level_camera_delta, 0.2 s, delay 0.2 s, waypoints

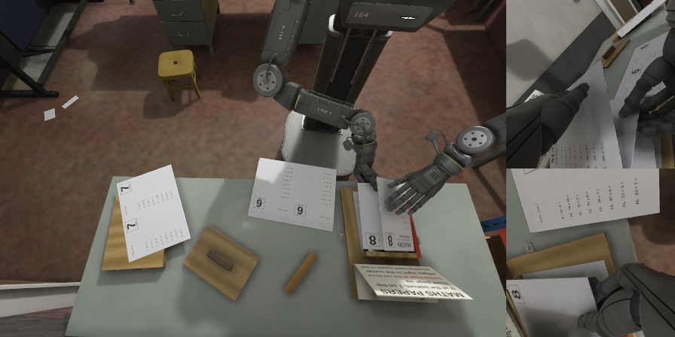R 332 685 238, 42 8 -90, -16 99 1, 0, tips 13 36 105, 17 46 105, 3 44 105, -10 41 102, -23 41 92. L 392 661 216, -19 97 -14, 77 24 59, 25, tips 47 -87 63, 22 -121 81, 4 -128 86, -15 -122 82, -33 -101 74. Base. Camera 1484, -4 91 41, 100 4 0

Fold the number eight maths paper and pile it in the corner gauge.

R503529491511500505500t499506498i500496498m500498499r499499500l500500500 L493517507508503490501t501500500i500500501r500500500l500500499 B500501500
